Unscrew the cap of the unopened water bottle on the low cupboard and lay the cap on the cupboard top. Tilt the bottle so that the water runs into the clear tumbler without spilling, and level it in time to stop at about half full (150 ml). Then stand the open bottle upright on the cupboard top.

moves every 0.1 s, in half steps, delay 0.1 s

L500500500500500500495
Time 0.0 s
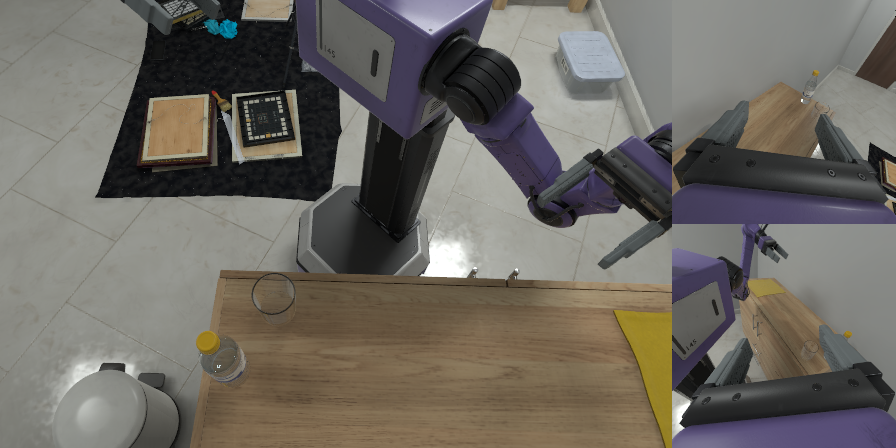C561 R449610401576532443453466419094e420608514 L576620315420536451449503586094e613681366

R501510483503506503500 L489494494492506491500e514486501
R502528456509514505500 L473486486479514475496e531464497
R506548423516526505500 L449478474466526457500
R508566395521534506500 L430474466456536443495
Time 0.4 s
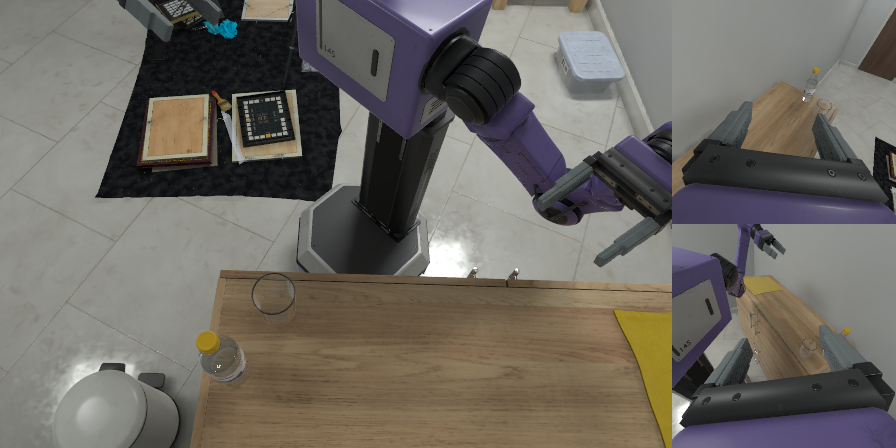C561 R449612397573534441450467420094e419607513 L574619314421539452453512587085e614679366

R509576378522538505500 L411478461449546436500
R506582371523540503500 L396484460446552433496
R505582370520538501500 L388492461446556436500
R505580370517538498500 L381500463451556440495
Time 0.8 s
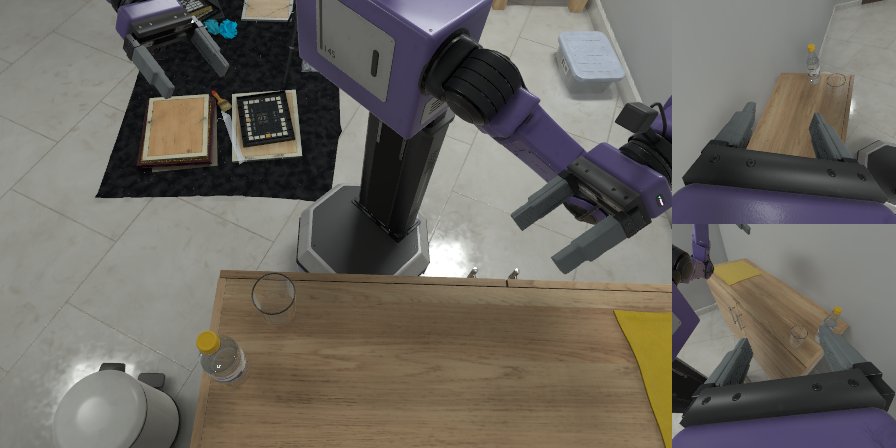C561 R450624378559544433436476427094e419598501 L559616308426554459487548587076e621665358

R505580370514536496500 L378508466454558445500
R505580370511536493500 L377516467458558448496
R505580370508534491500 L379522471461558453500
R505578370504532488500 L379526474464556455495
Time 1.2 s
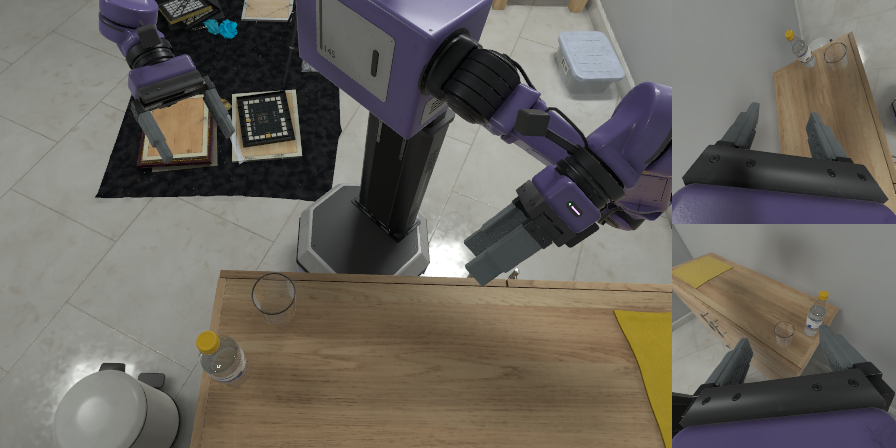C561 R451637357547549426422483440094e420590481 L540617302433567467531566569067e620649347

R504578372500528487500 L378532476467556461500
R504576372499526486500 L380536477469556462496
R502576370494524485500 L380540477472556465500
R502576370491524482500 L381544481475556467495
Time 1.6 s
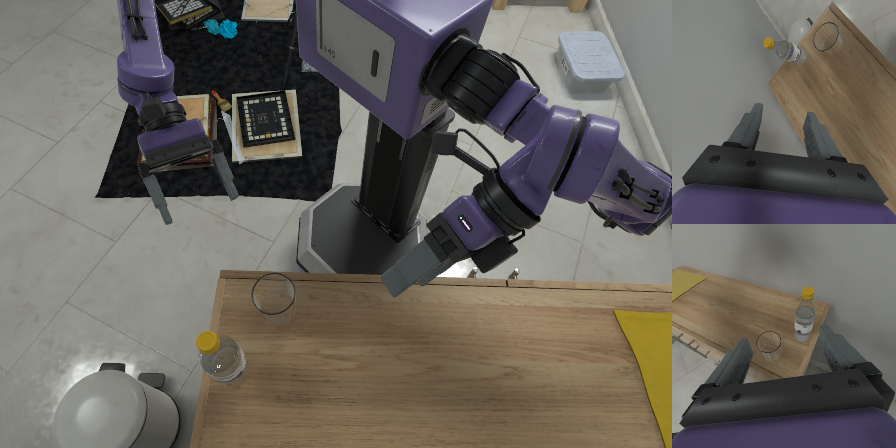C561 R452650336539547420413490452094e420595460 L520622298441576474565564541058e614635338

R502574373490522481500 L386546482477556471500
R501572378487518481500 L392546484477554474496
R500564392485514483500 L405542487480548476500
R500554408484512485500 L422538491484540482500
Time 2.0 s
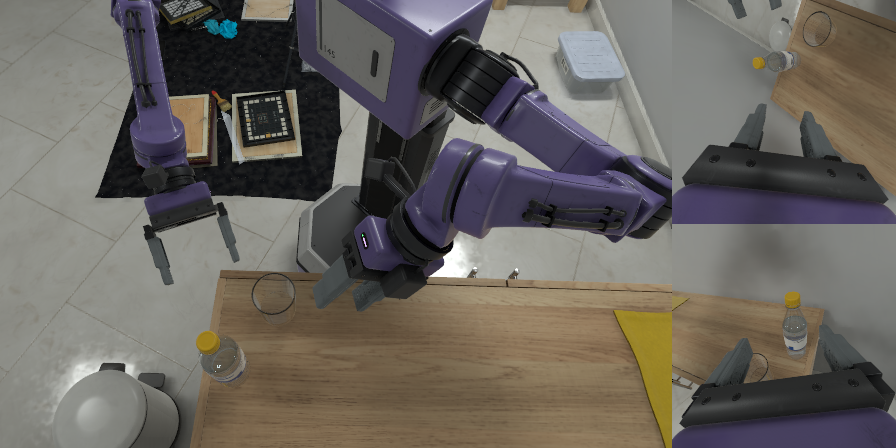C561 R452662315534539414408496462094e421610443 L501630295448583481583554510049e603622330

R498538436489510488500 L445526494489528488500
R498520465493506492500 L471516497494516495500
hold
hold
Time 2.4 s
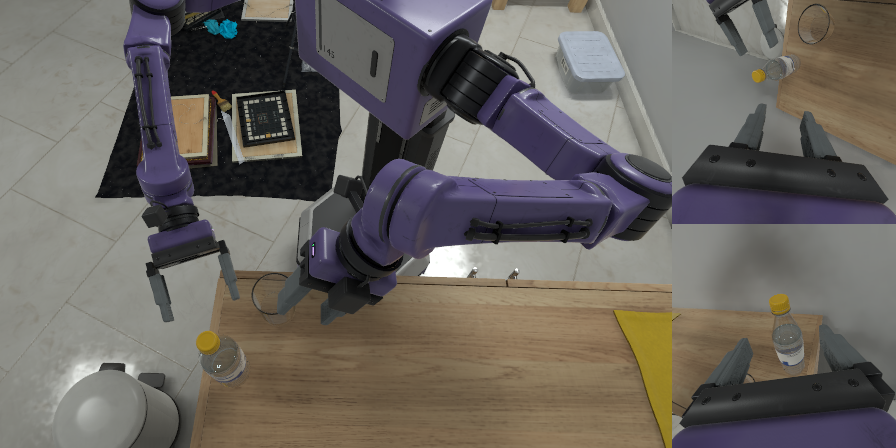C561 R452668304532532411406500466094e423626434 L492634294451586484587548493049e595617326

hold
L499498502500500500500
hold
hold
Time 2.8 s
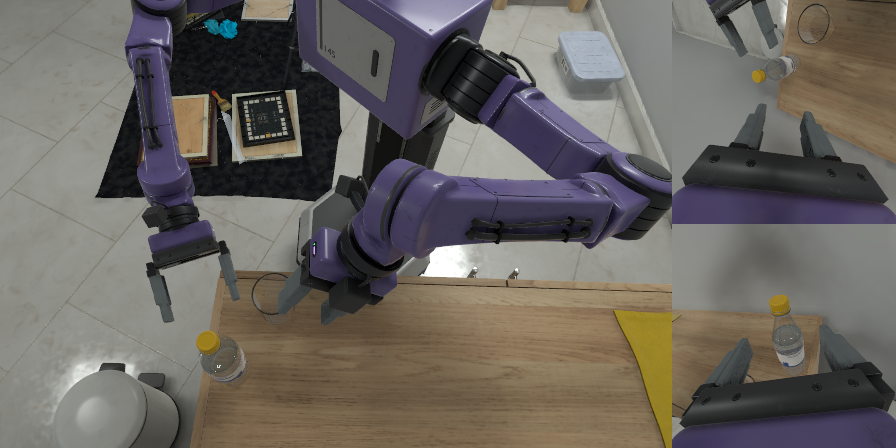C561 R452668304532531411406500466094e423627434 L493634294451586484587549493049e595617326

R506526489
R510554475
R521582452
R524592435
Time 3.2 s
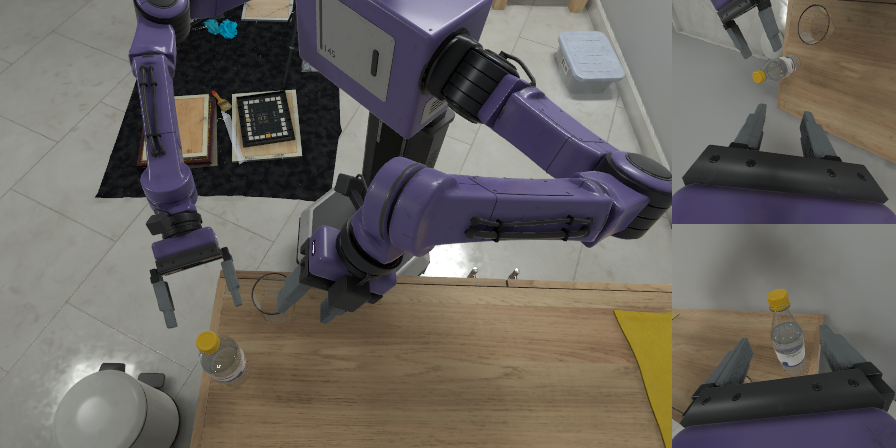C561 R453673302532531411406500466094e425630432 L493634295451586484587548493049e594617326

R529582423
R530568421 L501500498
R527546432
R522530448
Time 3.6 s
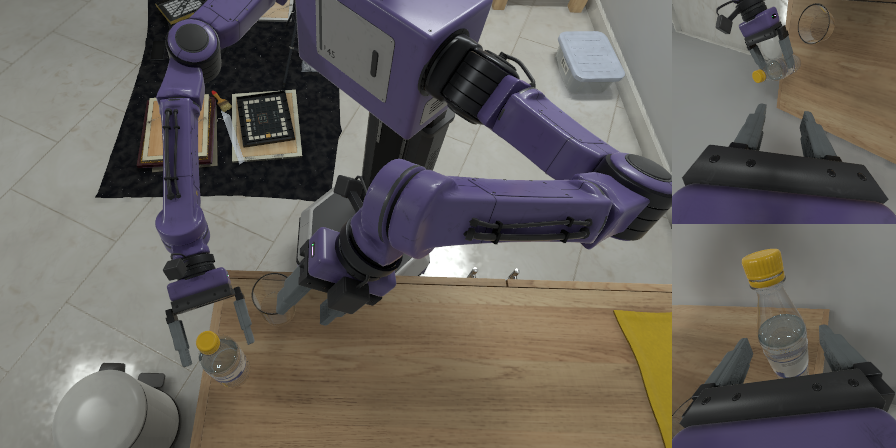C561 R457686290533531411406501466094e437643421 L492634294451586484587548493049e594617326

R512514469
hold
R499500494
R498500499500500500494
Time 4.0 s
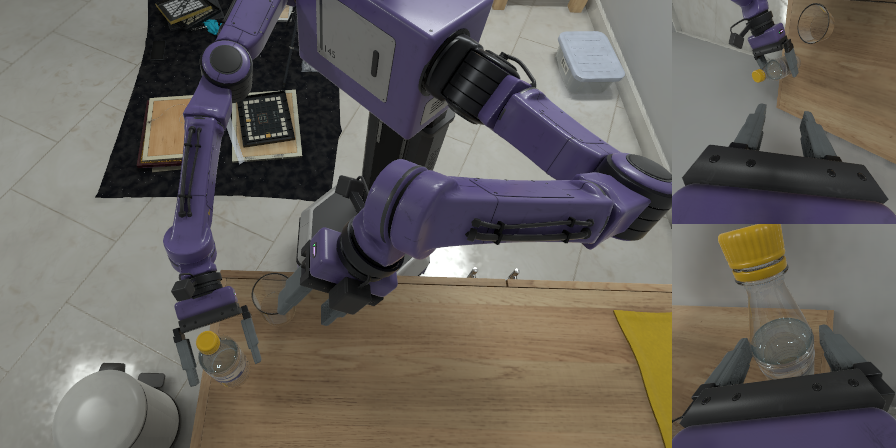C561 R459688285532531411406500466094e452648414 L493634294451586484587549493049e594617326

hold
R501500498500500500494
hold
R500500500500500500493
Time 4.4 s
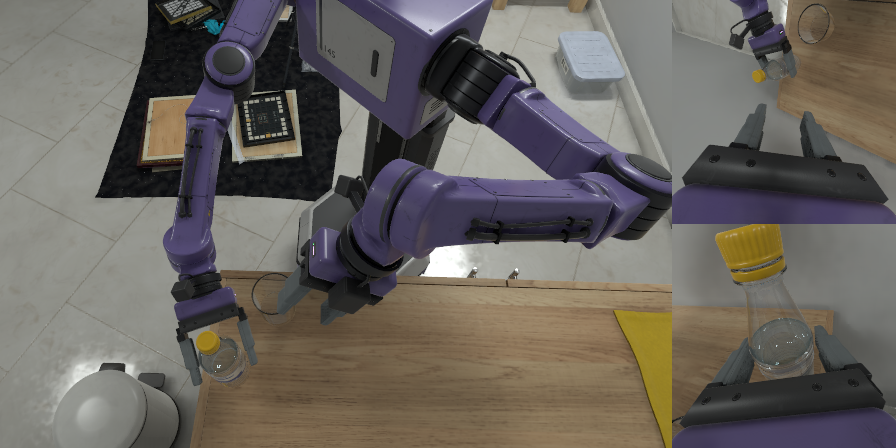C561 R459689285533531411406500466082e453649414 L493634294451586484587549493049e594617326

hold
R500500500500500500494
hold
R501500498499500502494
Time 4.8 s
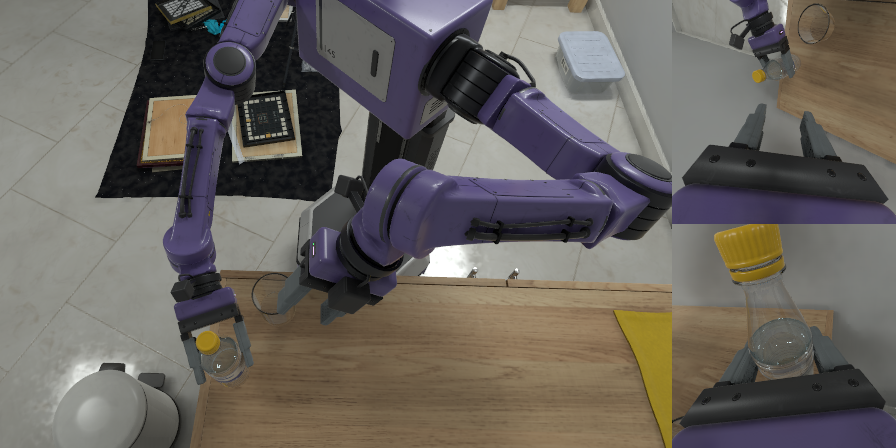C561 R459689285532531411406500466069e454649414 L492634294451586484587548493049e594617326

hold
R501500498500500500494
hold
hold
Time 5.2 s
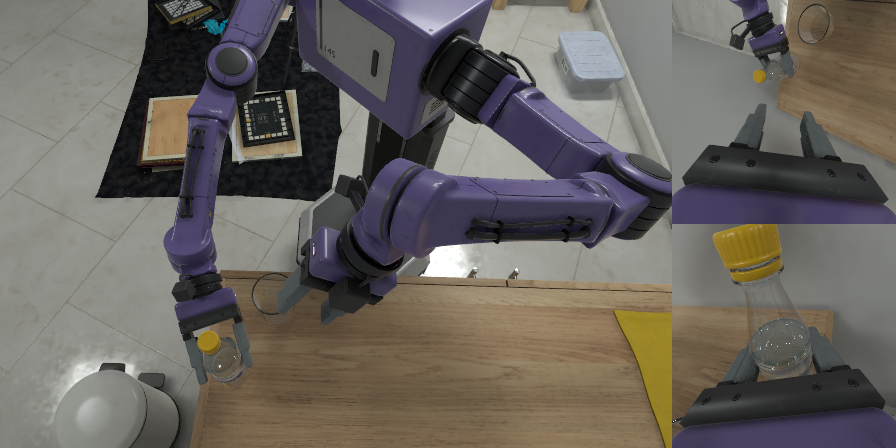C561 R459689284532531411406500466065e454649413 L493634294451586484587549493049e594617326

hold
R500500500497500500494
hold
R500500500
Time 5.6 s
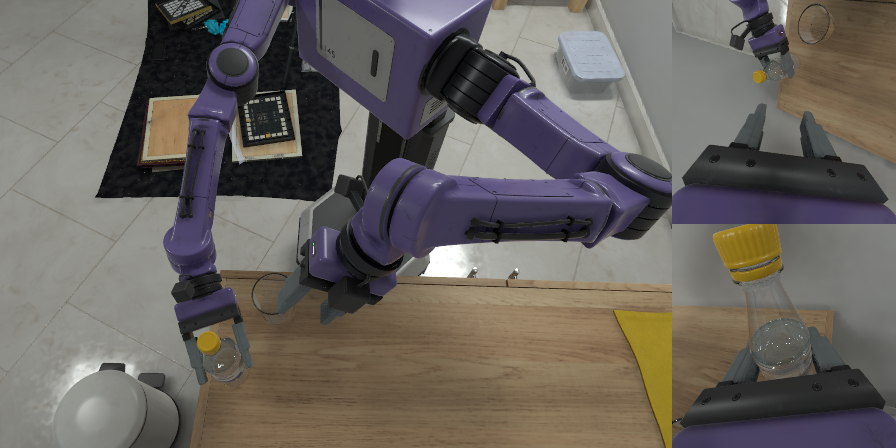C561 R459689284532531411406500466065e455649413 L493634294451586484587548493049e594617326

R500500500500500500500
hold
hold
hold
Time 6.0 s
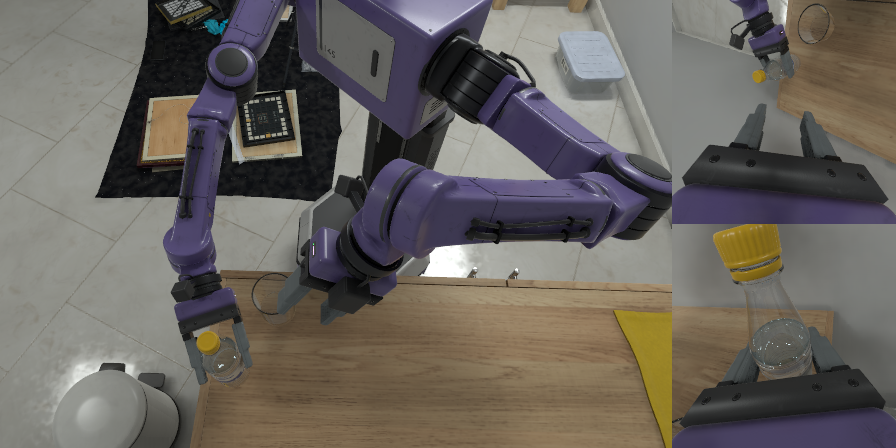C561 R459689284533531411406500466065e455649413 L493634294451586484587548493049e595617326

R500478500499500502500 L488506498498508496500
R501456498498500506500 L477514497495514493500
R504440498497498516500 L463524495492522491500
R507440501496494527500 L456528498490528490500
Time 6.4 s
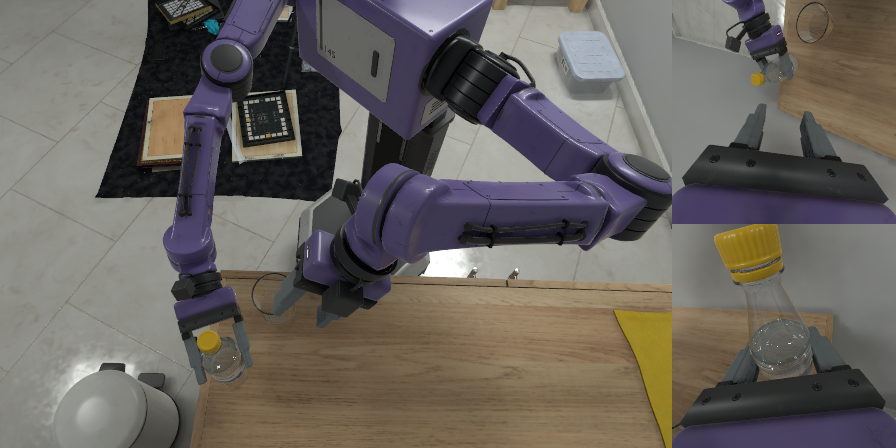C561 R460685284532531410406498466067e452647414 L491636293452587485588546488049e593616326

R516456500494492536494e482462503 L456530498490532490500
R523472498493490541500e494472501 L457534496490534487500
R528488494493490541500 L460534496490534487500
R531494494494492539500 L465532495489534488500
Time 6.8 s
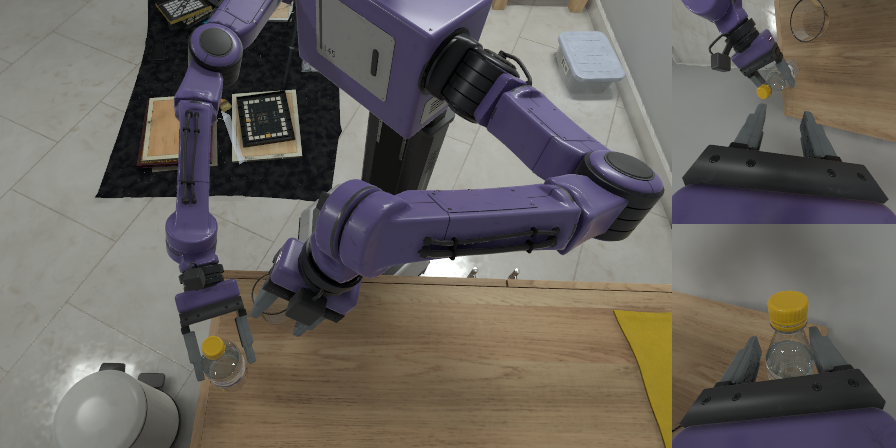C561 R462678284529534411410479462068e448640414 L483641293456589488587539470049e586613324

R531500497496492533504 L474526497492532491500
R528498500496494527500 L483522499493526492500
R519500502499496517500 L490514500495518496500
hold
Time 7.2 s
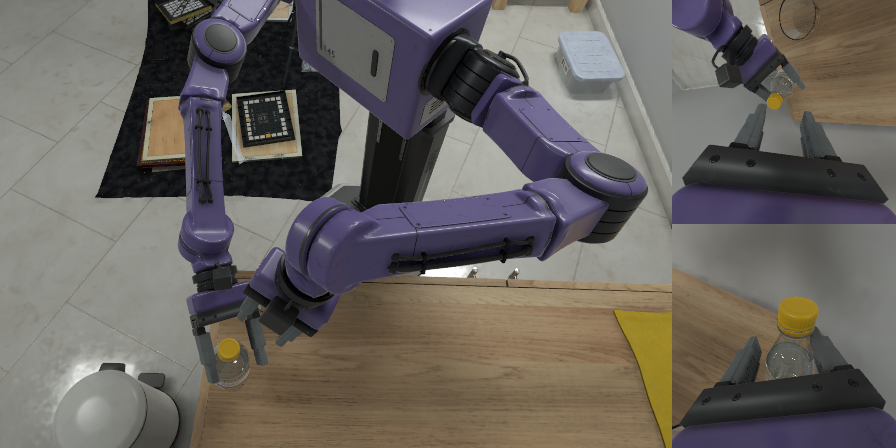C561 R467678283527537411417462459063e450637413 L479645292459591492582533454049e580612323

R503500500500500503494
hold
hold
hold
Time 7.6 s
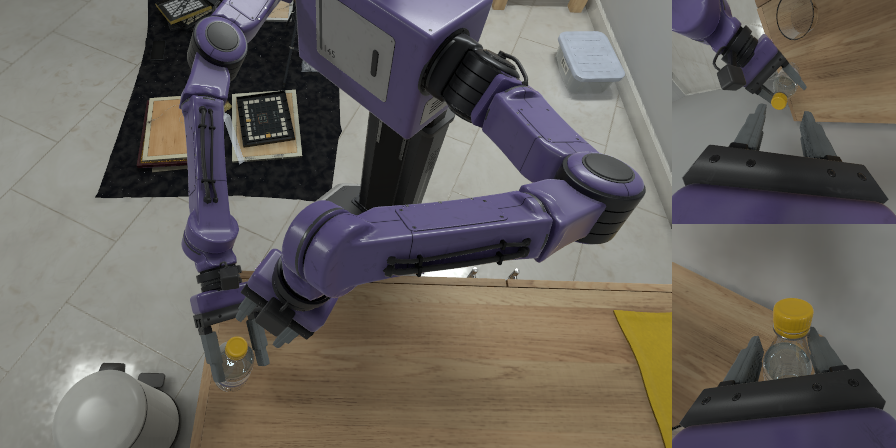C561 R468678283526538411418460459062e450635413 L478646292459591492581532451049e579612322

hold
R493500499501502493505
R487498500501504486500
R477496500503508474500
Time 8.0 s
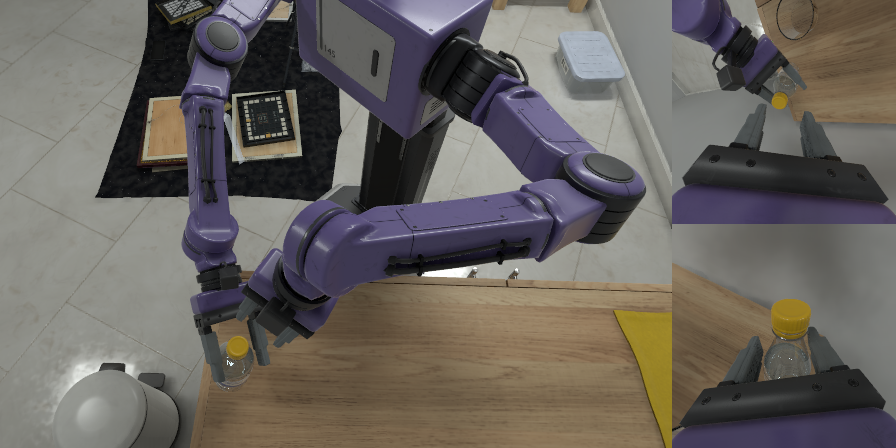C561 R467678283526538411417462459064e450635413 L479646292459591492581532451049e579612322

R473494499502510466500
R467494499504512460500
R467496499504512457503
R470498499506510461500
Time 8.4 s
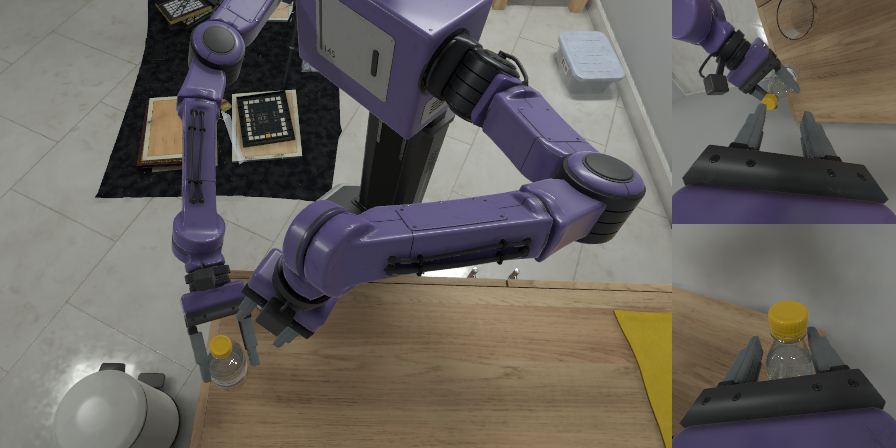C561 R463677283528534410409479464067e449638414 L479646292459591492581532451049e579612322

R476498498505508465509
R483500499505506475500
R487500500504506483518
R493502499
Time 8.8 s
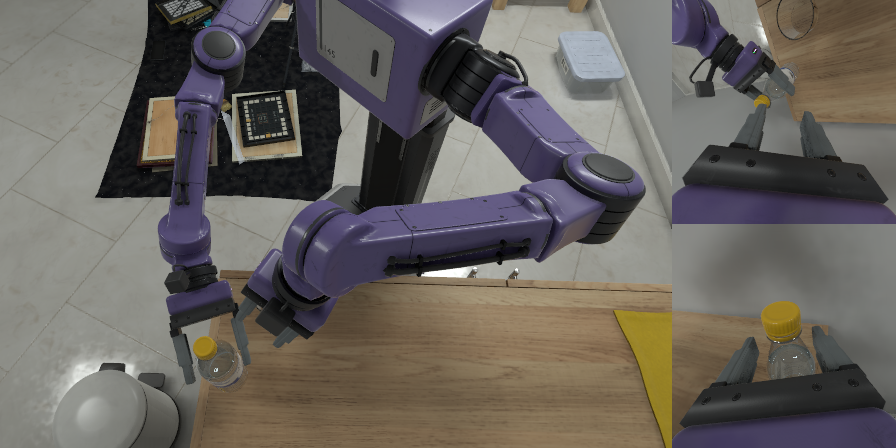C561 R459677283530531410405497467091e450641414 L479646292459591492581532451049e579612322

R497506500501502496500
hold
hold
hold
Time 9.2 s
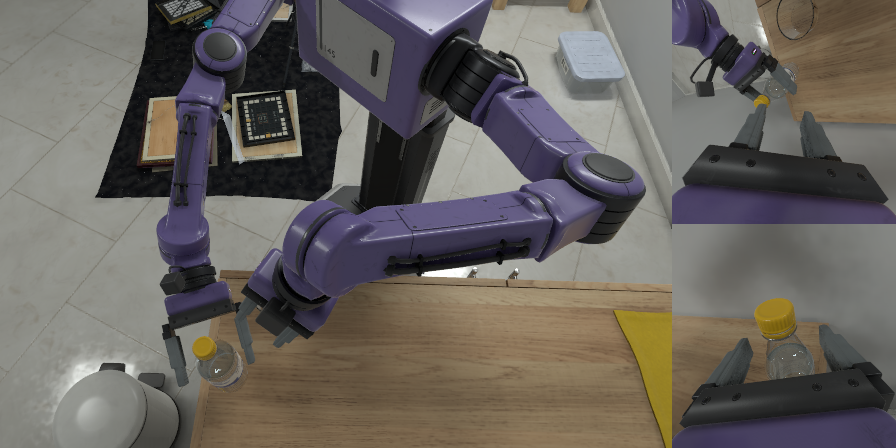C561 R458677283530531410405500469094e450642414 L479646292459591492581532451049e579612322

hold
R498526499500504500500
R497552497500508500494
R497566497500512500500
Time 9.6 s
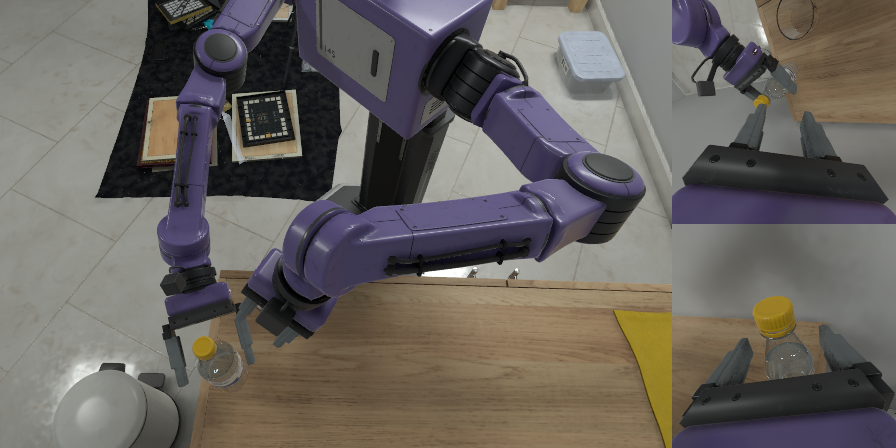C561 R458679283529531409405500470094e450642414 L479646292459591492581532451049e579612322

R497560497500512500500
R496538499500508500494
R498520499
R500506497500502500494
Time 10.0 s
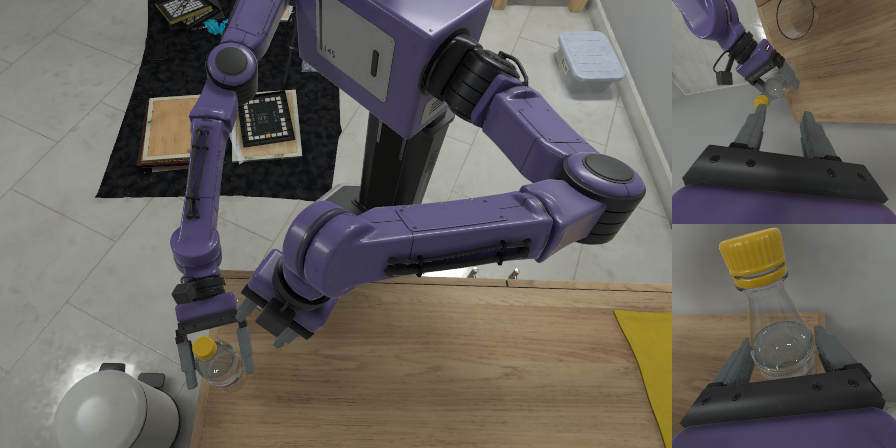C561 R458688282524531408403500475082e455649413 L479646292459591492581532451049e579612322

hold
R501500498500500500494
hold
R500498500500500500494
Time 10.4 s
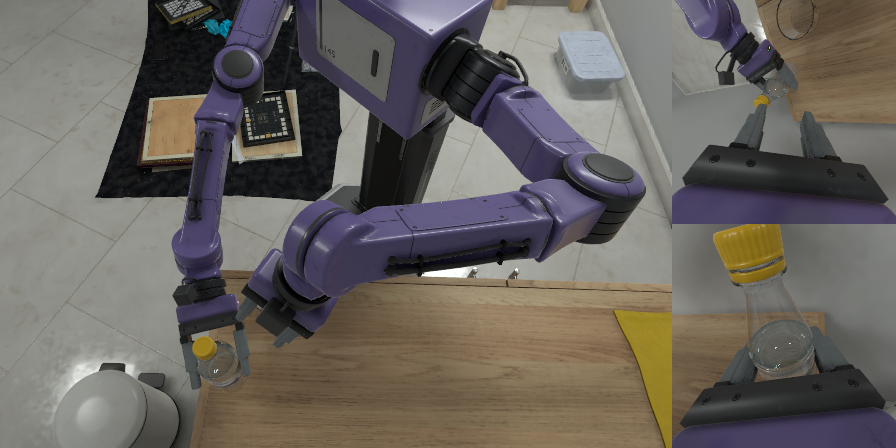C561 R458689282524531408403500475070e457650412 L479646292459591492581532451049e579612322

hold
R500500500500500500494
hold
hold
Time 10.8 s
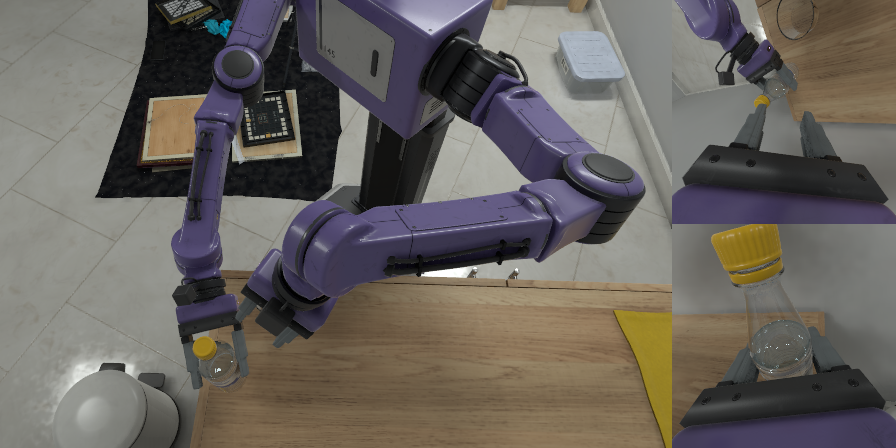C561 R458689282524531408403500475065e458650412 L478646292459591492581532451049e579612322

hold
R500500500499500502494
hold
hold
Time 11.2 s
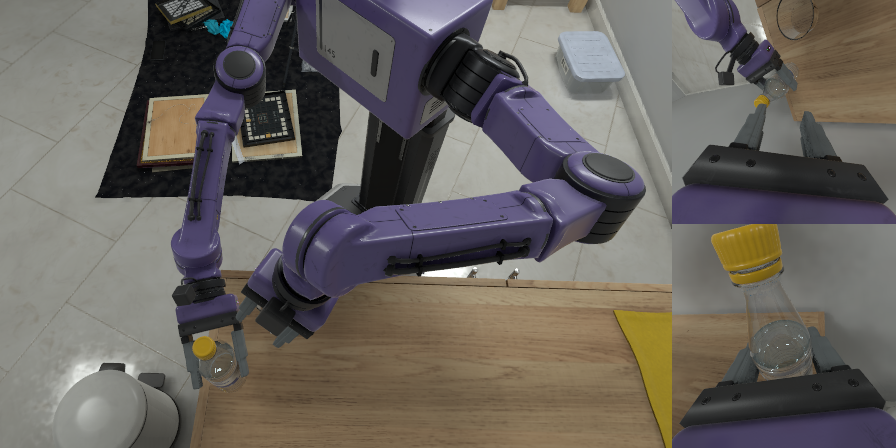C561 R458688282524531408403500475065e458650412 L479646292459591492581532451049e579612322

R500500500
R500500500500500500500
hold
hold
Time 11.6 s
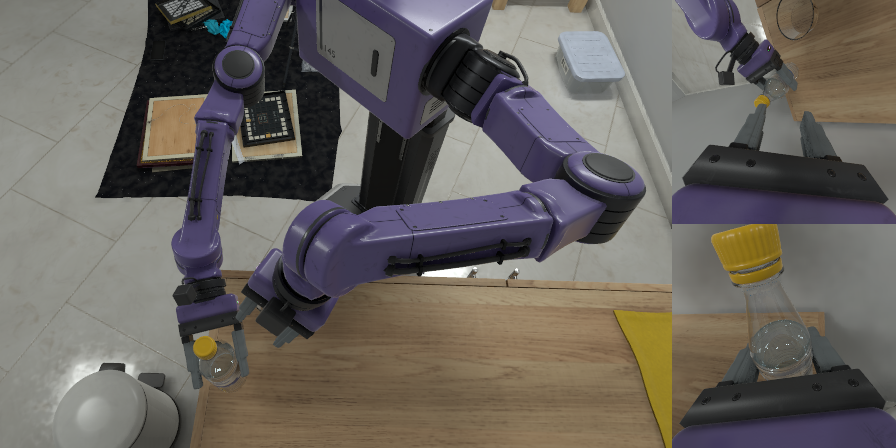C561 R458688282524531408403500475065e458650412 L479646292459591492581532451049e579612322

hold
R502476501500500503500
R503454503498498506500
R506438505497492516500
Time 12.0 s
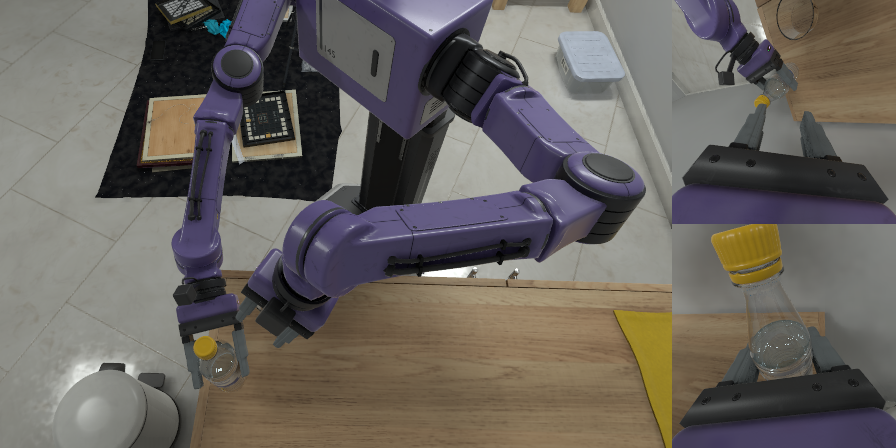C561 R458687282524531408403500475065e457649412 L479646292459591492581532451049e579612322

R512440510494486526500
R521454512494484536500
R528470510494482539500
R533484506496482540500
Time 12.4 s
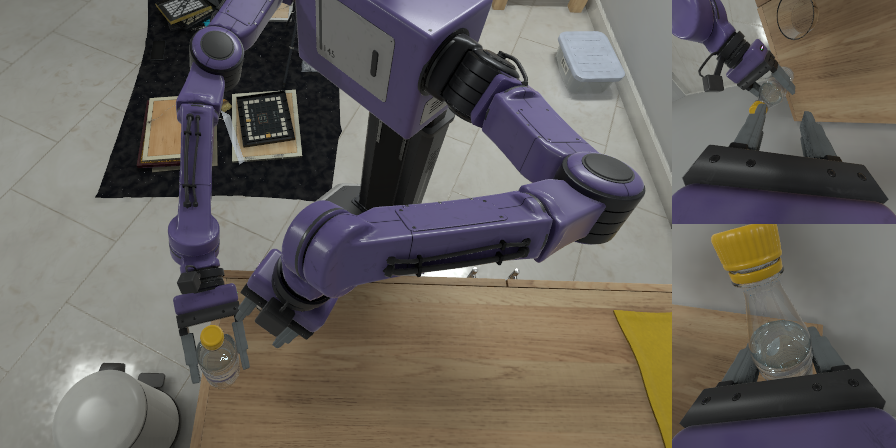C561 R460679283525532409406485469065e449641414 L478646292459591492581532451049e579612322

R533492504497482539500
R534496502498486534500
R530498501499488530500
R520498501
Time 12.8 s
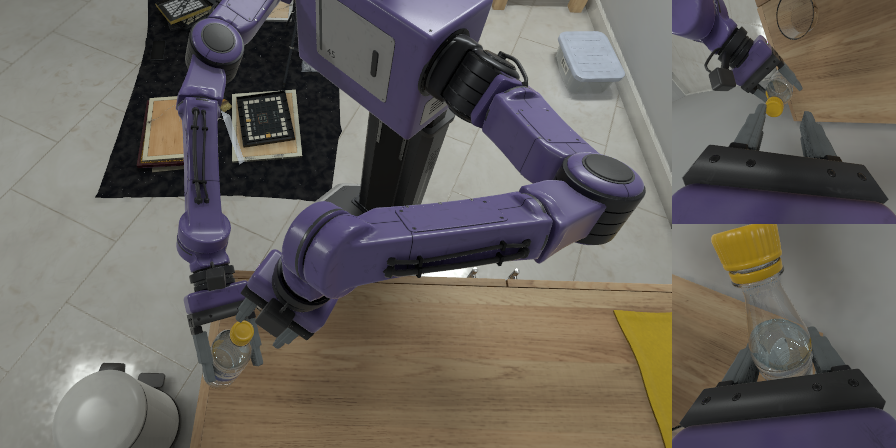C561 R465678283526536411415465461065e449637414 L478646292459591492581532451049e579612322

R509498502
hold
hold
hold
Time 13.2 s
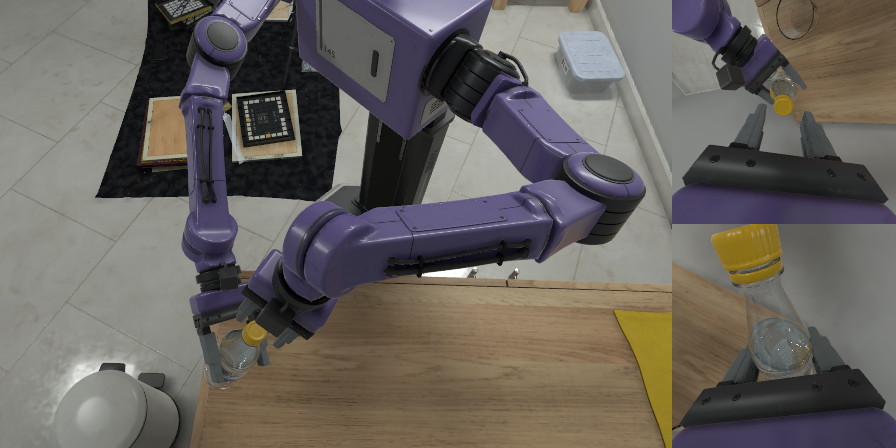C561 R467678283526538411418460459065e450635413 L478646292459591492581532451049e579612322

hold
hold
hold
R502496501
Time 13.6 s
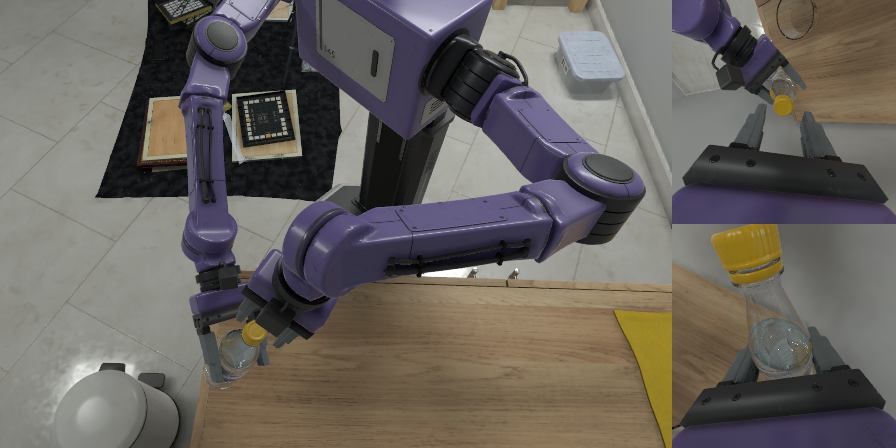C561 R467678283526538411418460459065e450635413 L479646292459591492581532451049e579612322

hold
hold
hold
R500498503 L492520501
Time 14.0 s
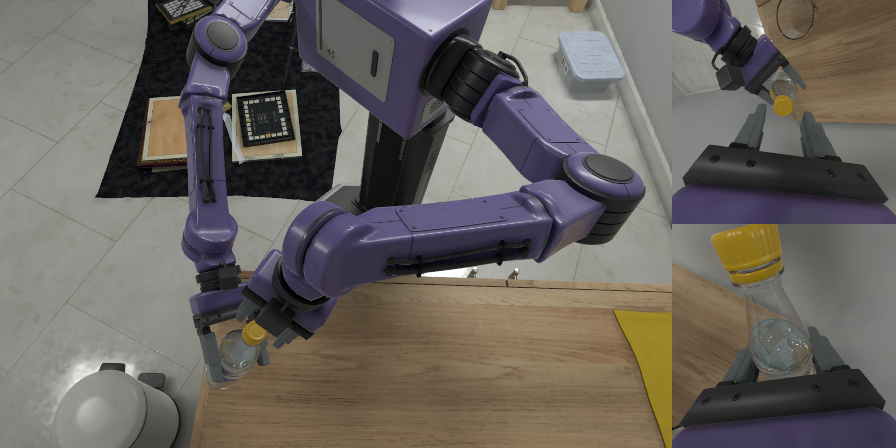C561 R467678283526538411418460459065e450635413 L478646292459591492581532451049e579612322

L484538500
L480548499
L481542498
L488528498
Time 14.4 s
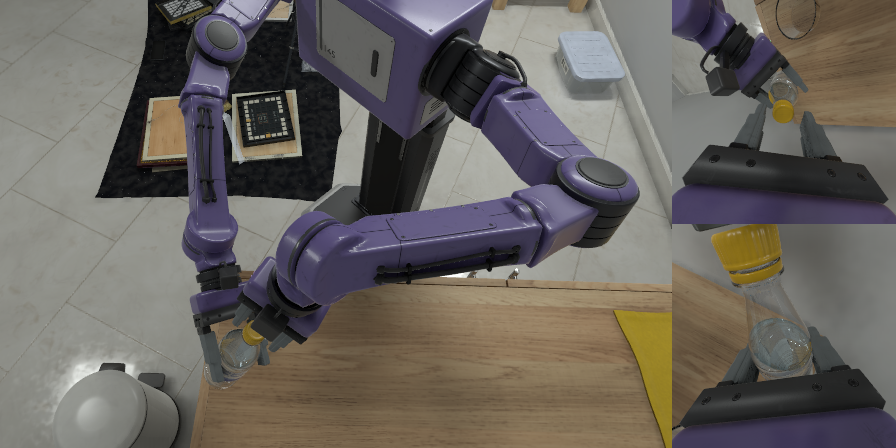C561 R467678283526538411418460459065e450635413 L476651292459591492581532451049e578613322

L494514501500500500494
hold
L500502503500500500494
L499500502500500500494
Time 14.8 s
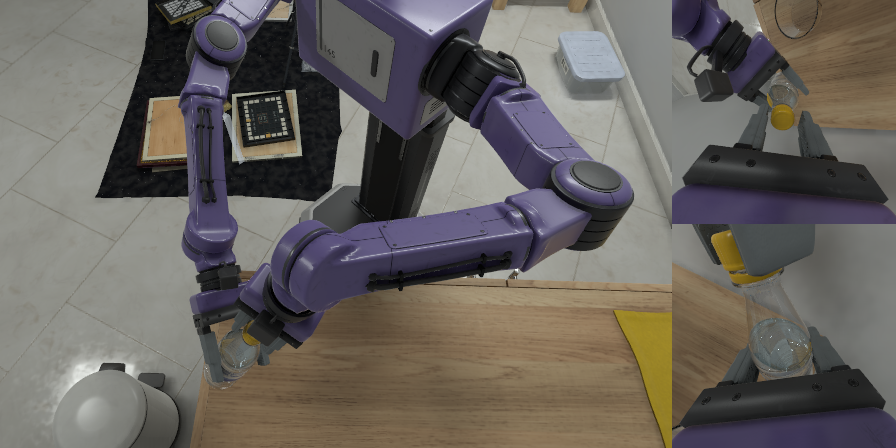C561 R467678283526538411418460459065e450635413 L475654292459591492581532451041e577614321

L499500502500500500494
L499498502500500500494
L502498501500500500494
L502498501500500500494
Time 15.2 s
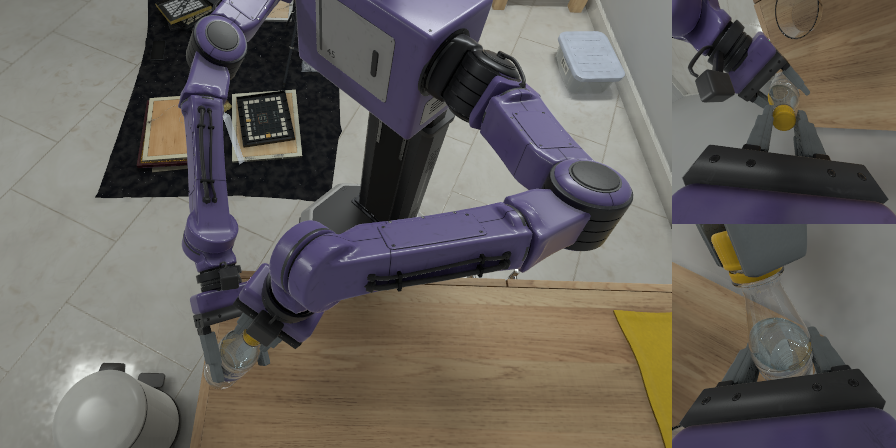C561 R467678283526538411418460459065e450635413 L475654292459591492581532451031e577614321

hold
L502500501498500499494
hold
hold
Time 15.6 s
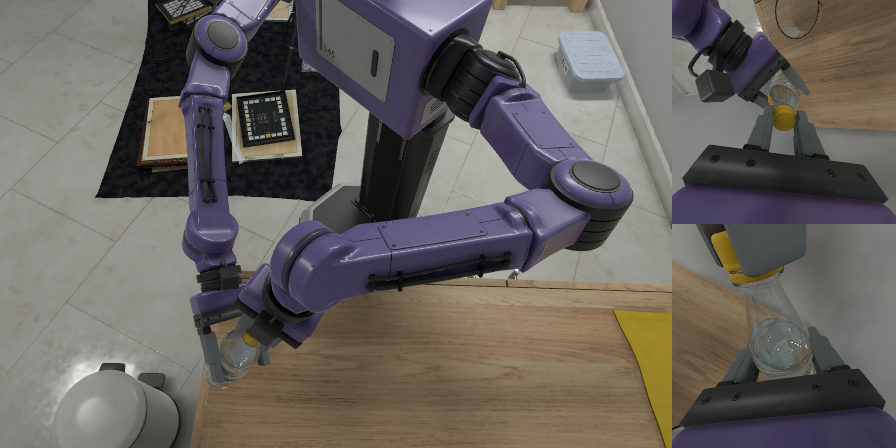C561 R467678283526538411418460459065e450635413 L475654292459591492581532451031e577614321

hold
L500498503504490501500
L499498502509476502500
L499496502520454504500
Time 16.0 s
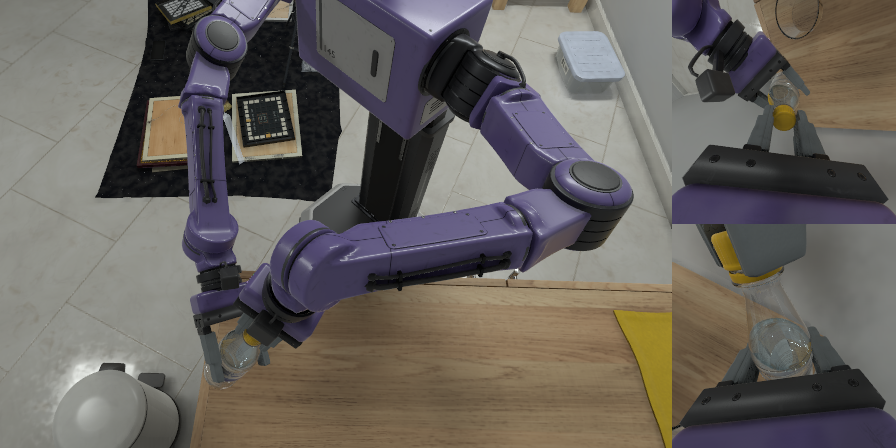C561 R468678283526538411418460458065e450635413 L475654292459591492582533453031e577614321

L499496502529432506500
L500496500544402510500
L500498500552380512500
L502498501560364512500
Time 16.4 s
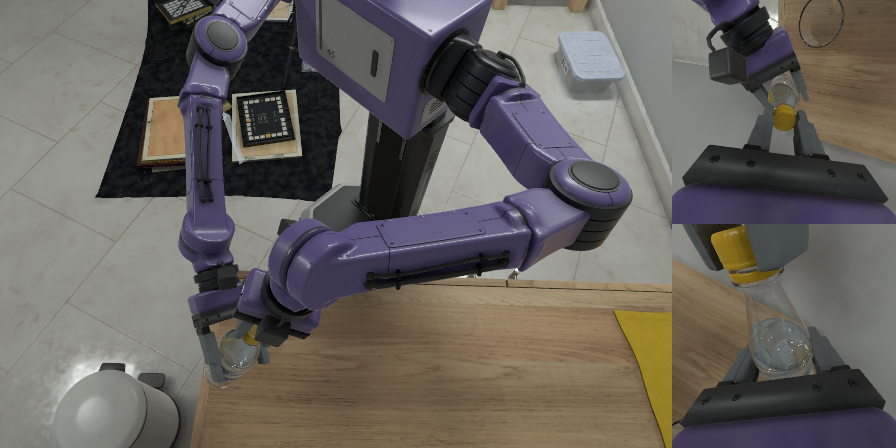C561 R467678283528539412419461457065e450635413 L475654292459591492591540491031e577613321

L502498501561362514500
R500498503499500502500 L500498503561362514500
L500498503561362514500
L502496501561362514500
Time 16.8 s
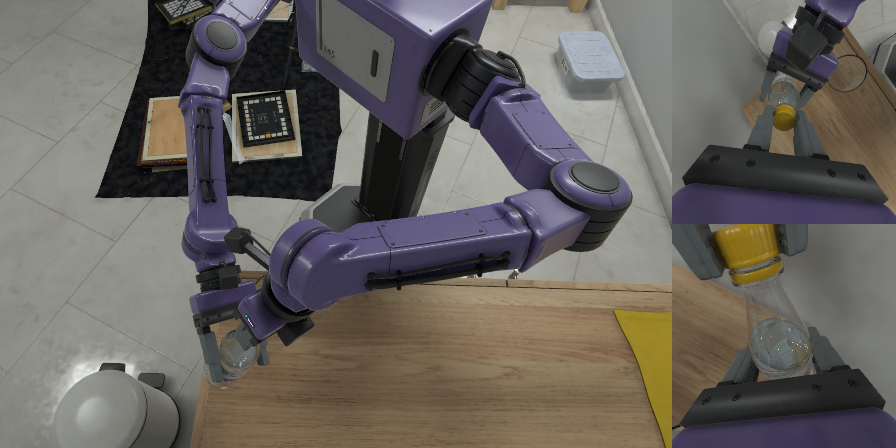C561 R467678283526538411418460459065e450635413 L475654292459591492563535569031e577614321

L502496501561362514500
R502498501 L502496501561362514500
L502496501561362514500e500510497
L500498500562362512500
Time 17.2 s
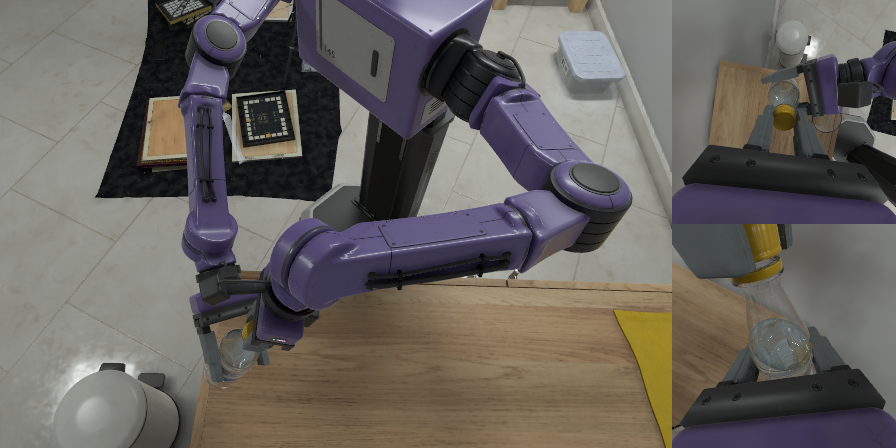C561 R467678283526538411418460459065e450635413 L475654292459591492492505600031e577614321

L500498500562362512500
L500496500561362514500
L502496501560362512500
L502496501560362512500
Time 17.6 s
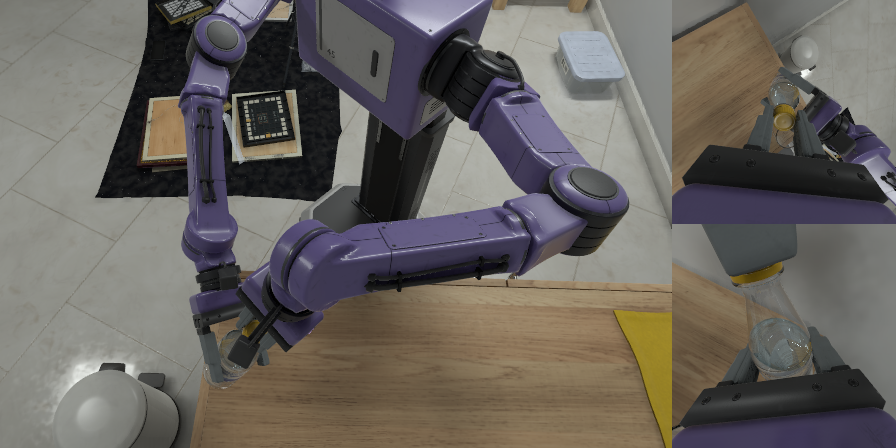C561 R467678283526538411418460459065e450635413 L475654292459591492426472561031e577616321

L502496501562362512500
L500498500562362512500
L500498500562362512500
L502498501560362512500
